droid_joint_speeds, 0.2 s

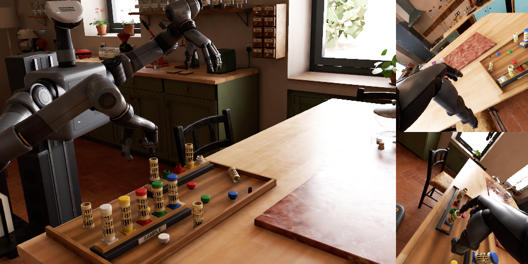R joints 18 69 4 123 101 -84 -22, 481 -255 150, 0 1 -100, 43 90 1, 44, tips 17 7 120, 28 91 125, 6 44 75, -13 41 66. L joints 90 85 -51 105 -84 83 -150, 504 161 334, 0 0 -100, -97 26 0, 96, tips 17 13 122, 29 -106 123, 6 -107 125, -18 -107 121. Torso joints 654. Camera 1047 -1196 549, -36 88 -30, 93 37 -4

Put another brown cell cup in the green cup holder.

[-0.60, 0.01, 0.54, -0.16, 0.13, -0.13, -0.51, 0.69, -0.002, 0.039, -0.034, -0.005, -0.049, -0.064, 0.000, 0.000, 0.000, 0.000, 0.000, 0.000, -0.01, 0.00, 0.00, -0.01, 0.00, -0.01, -0.01, 0.00, 0.000, 0.000, 0.000, 0.000, 0.000, 0.000, 0.000, 0.000, 0.000, 0.000, 0.000, 0.000, 0.000]
